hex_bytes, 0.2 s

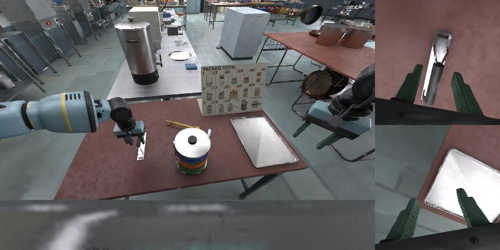R 400 341 238, 0 100 0, -73 0 68, 58. L -244 509 338, 0 100 0, -99 0 -14, 45. Base. Head 0 49. Camera 587, 0 75 66, 100 0 0

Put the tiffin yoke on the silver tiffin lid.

80080080080080080079E7FB8098BF800800800979800800800800800
